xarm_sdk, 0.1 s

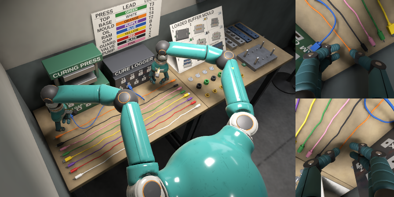R 593 -190 83, 2 2 -100, 70 71 3, 20, tips 0 -19 146, 12 18 146, -12 18 146. L 597 348 82, 3 -1 -100, -75 66 -3, 21, tips 0 19 146, 12 -18 147, -12 -18 147. Base. Camera -78 385 1025, 50 -38 -78, -56 -83 5
right.set_servo_cartesian([592.9, -189.5, 82.7, 178.4, 0.1, 135.3])
right.set_gripper_position(136)
right.move_thumb(0.0, -19.1, 145.7)
right.move_index(11.5, 18.0, 146.5)
right.move_middle(-11.5, 18.4, 146.5)
left.set_servo_cartesian([596.8, 348.2, 82.4, -178.4, 0.9, -131.4])
left.set_gripper_position(140)
left.move_thumb(0.0, 19.4, 145.9)
left.move_index(11.5, -18.4, 146.6)
left.move_middle(-11.5, -18.4, 146.7)
base.move(0.0, 0.0, 0.0)

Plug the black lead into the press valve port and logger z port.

right.set_servo_cartesian([588.5, -214.0, 82.7, 178.8, 0.3, 125.8])
right.move_thumb(0.0, -19.0, 145.8)
right.move_index(11.5, 18.0, 146.4)
right.move_middle(-11.5, 18.9, 146.5)
left.set_servo_cartesian([593.7, 356.2, 81.4, -178.8, 0.8, -122.9])
left.set_gripper_position(139)
left.move_thumb(0.0, 19.2, 145.9)
left.move_index(11.5, -18.3, 147.0)
left.move_middle(-11.5, -18.3, 146.6)
